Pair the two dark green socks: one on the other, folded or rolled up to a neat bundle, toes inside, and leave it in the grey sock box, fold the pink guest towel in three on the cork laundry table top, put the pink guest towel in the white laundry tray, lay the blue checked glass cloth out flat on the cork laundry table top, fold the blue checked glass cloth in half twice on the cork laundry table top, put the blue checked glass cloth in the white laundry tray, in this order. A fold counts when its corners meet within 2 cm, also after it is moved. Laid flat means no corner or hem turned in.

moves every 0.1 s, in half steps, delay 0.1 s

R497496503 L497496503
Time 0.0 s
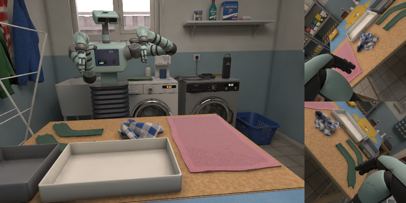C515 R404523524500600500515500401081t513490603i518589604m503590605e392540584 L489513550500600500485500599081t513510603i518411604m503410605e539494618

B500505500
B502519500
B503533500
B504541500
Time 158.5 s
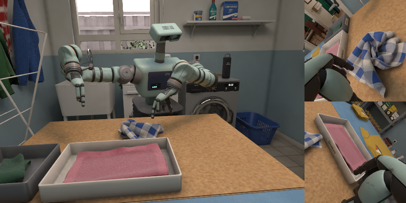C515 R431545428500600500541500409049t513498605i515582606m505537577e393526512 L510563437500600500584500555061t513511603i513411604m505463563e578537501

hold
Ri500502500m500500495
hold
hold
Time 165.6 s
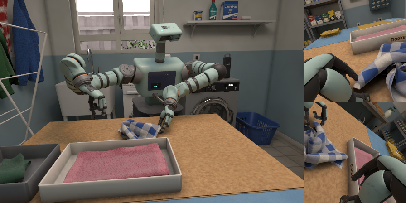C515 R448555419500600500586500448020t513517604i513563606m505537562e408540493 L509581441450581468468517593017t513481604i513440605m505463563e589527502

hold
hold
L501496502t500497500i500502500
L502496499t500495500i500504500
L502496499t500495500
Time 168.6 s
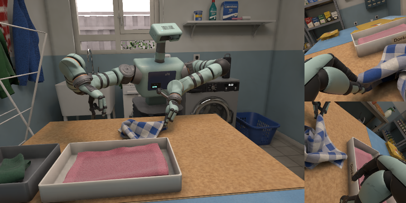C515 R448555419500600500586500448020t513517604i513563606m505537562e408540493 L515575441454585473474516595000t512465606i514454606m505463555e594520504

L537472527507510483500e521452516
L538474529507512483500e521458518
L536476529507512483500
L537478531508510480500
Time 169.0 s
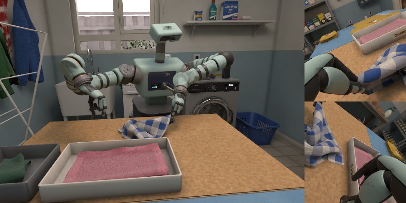C515 R448555419500600500586500448020t513517604i513563606m505537562e408540493 L523569447462591481484514598000t512465606i514454606m505462553e601510508

L537478531508510480500
L536478529507512483500
L533480526507510485500
L526482520506508487500
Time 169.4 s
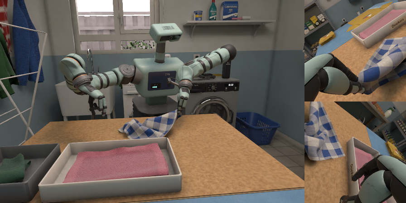C515 R448555419500600500586500448020t513517604i513563606m505537562e408540493 L531565453474596488494511599000t512466606i514455606m505462553e605502513

L515488512
hold
hold
hold
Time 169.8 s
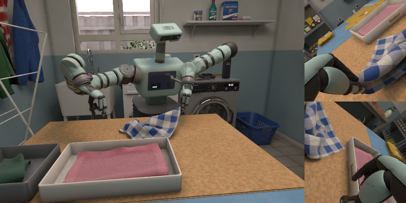C515 R448555419500600500586500448020t513517604i513563606m505537562e408540493 L535563456479597491498509600000t512466606i514455606m505462553e607499515

hold
R524496506500496500500 L499492509501500497500
R550496508500492500500 L499486515501500496500
R569496509500488500500 L499482520502500493500
R583496510499484498500 L497480522502500493500
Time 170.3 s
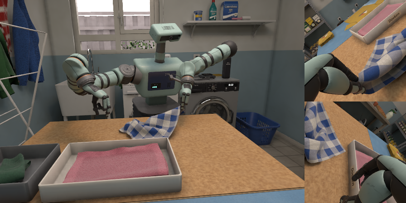C515 R453555419500600500587500451020t513517604i513563606m505537562e410540491 L534562457481598491498508600000t512466606i514455606m505462553e607497516

R586500509499484498500 L497478520502500493500
R586508507500486500500 L497476520502500493500
R580516505500486500500 L497478520502500493500
R577522502499488498500 L499478520500498494500
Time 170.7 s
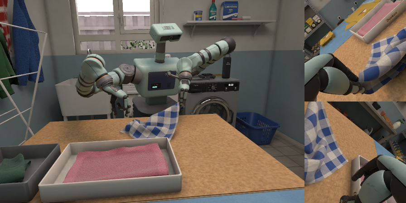C515 R472556420500600500592500461020t513517604i513563606m505537562e418542485 L534558461486599493499507600000t512466606i514455606m505462553e605492517

R575524501499488498500 L498478518501498496500
R572524499500488500500 L497478516501500496500
R562522501500490500500 L499482515
R548516502500492500500 L500486513499500498500
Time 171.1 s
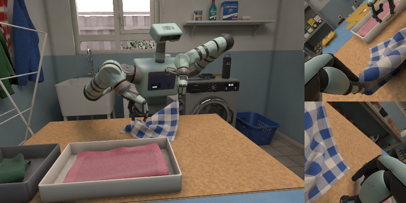C515 R488562420500600501596500470020t513517604i513563606m505537562e429546480 L533554465491599493498507600000t512466606i514454606m505462553e603488519

R526506501 L499490509
L499494504
R501496504
hold
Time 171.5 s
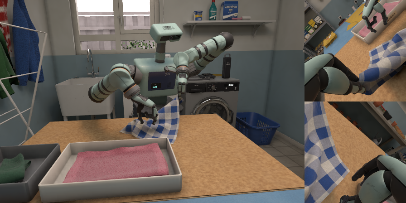C515 R495564420500600501597500474020t513517604i513563606m505537562e433547479 L533552466492599493498507600000t512465606i514454606m505462553e603486520

hold
hold
R518502502498492501500t500502501i500497500
R535510502498486501500t500502500
R554514502500480500500t501509499i501490498m500500498
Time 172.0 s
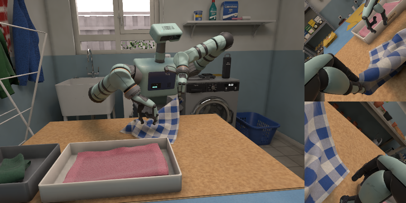C515 R496565420500600500597500476020t513517604i513563606m505537562e435547478 L533552466492599493498507600000t512465606i514454606m505462553e603486520

R565518502499474498500t500502500i500498500m500500501
R569520503497472499500t500509498i500491498m500500499
R569522503498472501500t499498500i499502500m500500501
R563526503500476500500i499502500
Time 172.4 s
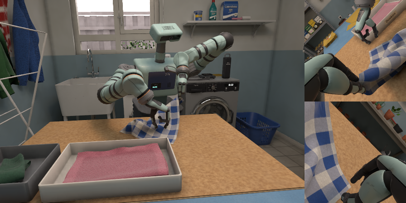C515 R509570419500600500600500494011t513522604i513556605m505536562e447548475 L533552466491599493498507600000t512465606i514454606m505462553e603486520

R552532502498480501500t500496501
R529536504498488501500i500502501
R510536505
R499528503 L499496503
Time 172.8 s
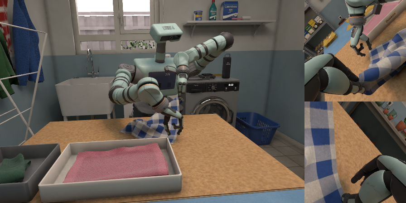C515 R520577419500600500600500510014t513521604i513558605m505536562e459549474 L533552466491599493498507600000t512465606i514454606m505462553e603486520

R499518503
R499508503
hold
hold
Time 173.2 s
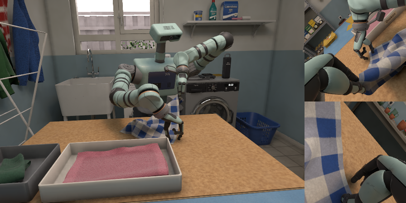C515 R521582419500600500600500510015t513520604i513558606m505536562e460551475 L533552466491599493498507600000t512465606i514454606m505462553e603486520

hold
hold
hold
L498484494499500498500
L495468487
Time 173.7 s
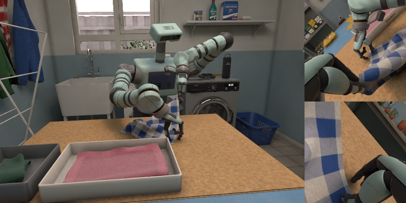C515 R521582419500600500600500509015t513520604i513558606m505536562e460551475 L533552466492599493498507600000t512465606i514454606m505462553e603487520

L493462486501500497500
L493460486501500496500
Ri499500499 L495462485
L495468487499500498500e485490501
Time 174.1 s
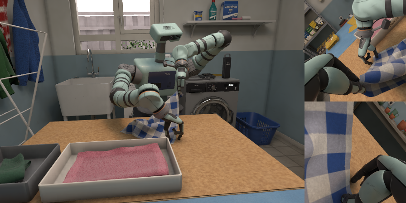C515 R521582419500600500600500509015t513520604i513558605m505536562e460551475 L532544462494600493498507600000t512465606i514454606m505462553e600484521

Rt500501501 L497480492
hold
Ri500500501
hold
L501498502
